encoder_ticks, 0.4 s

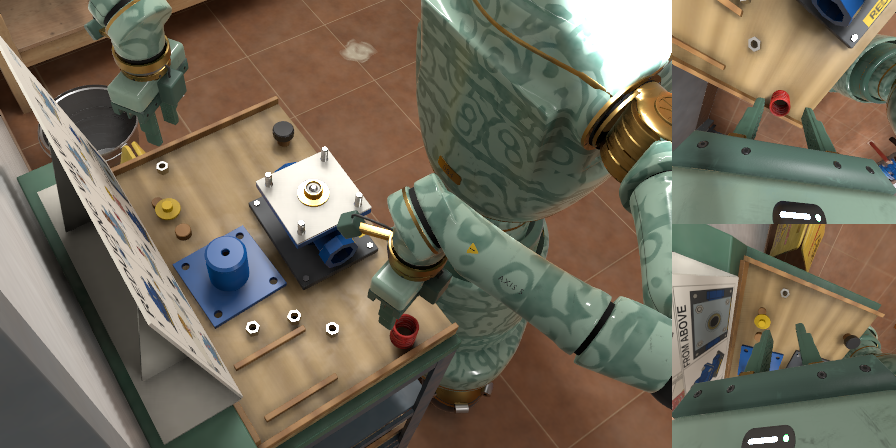R joints 123 31 -107 81 -105 108 -111, 571 -189 146, -1 0 -100, -84 -54 1, 33. L joints 112 51 -92 122 135 -111 35, 426 199 95, 0 -1 -100, -95 -30 0, 53. Torso joints 256. Base. Camera 742 456 898, -33 -42 -84, -83 55 4
3452,2404,835,2969,852,3275,789,33,3319,2623,997,3438,3580,787,2449,53,256,0,0,2048

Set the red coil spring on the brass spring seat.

3452,2404,835,2969,852,3276,789,33,3293,2656,1015,3443,3576,764,2325,53,256,0,0,2048
